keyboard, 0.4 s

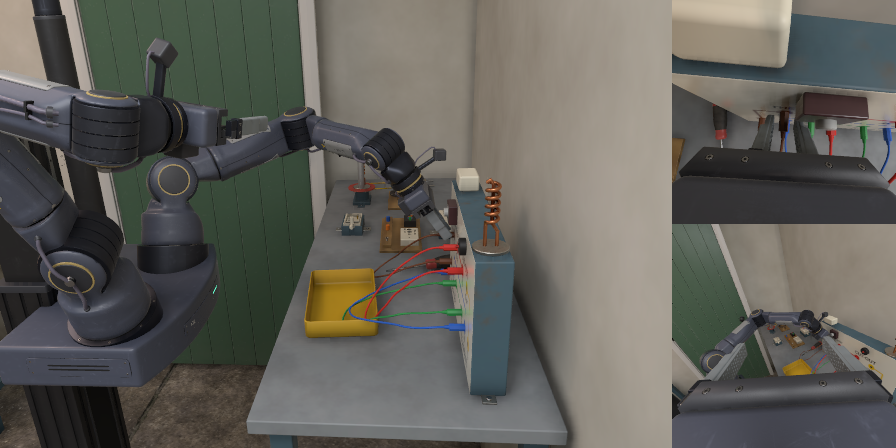R -169 139 818, 41 13 90, 90 12 -42, 110. L 212 460 1133, 57 82 -6, -11 0 -99, 28. Base. Camera 625, -2 36 93, 100 5 0

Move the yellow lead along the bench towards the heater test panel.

R> s1 L> a34 r39 w27
